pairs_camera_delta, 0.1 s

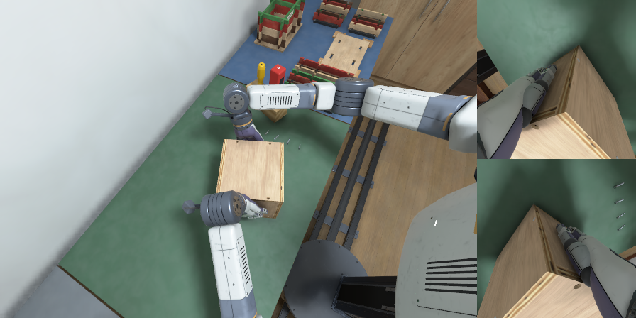R 28 26 721, 7 100 -2, 34 -1 94, 29, tips 55 104 74, 27 143 97, 4 153 102, -17 145 97, -39 122 87. L 21 86 689, 23 -55 80, -25 -83 -50, 29, tips 55 -105 74, 27 -144 96, 4 -154 101, -18 -145 97, -40 -122 86. Base. Camera 773, -3 -47 -88

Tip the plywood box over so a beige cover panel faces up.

R: position x=-1 y=+9 z=-5 rotation rx=-0.4 ry=-0.3 rz=-0.3 grip=+1 thumb thumb_x=+0 thumb_y=+0 thumb_z=+1 index index_x=+0 index_y=+0 index_z=+0 middle middle_x=+0 middle_y=+0 middle_z=+1 ring ring_x=+0 ring_y=+0 ring_z=+0 little little_x=+0 little_y=+1 little_z=-1 | L: position x=+2 y=-11 z=+4 rotation rx=+0.5 ry=+0.0 rz=+0.2 grip=-1 thumb thumb_x=+1 thumb_y=+0 thumb_z=+1 index index_x=+0 index_y=-1 index_z=-1 middle middle_x=+0 middle_y=+1 middle_z=+0 ring ring_x=+0 ring_y=+0 ring_z=+1 little little_x=+0 little_y=+0 little_z=-1 | base forward=+0 left=+0 turn_left=+0.0
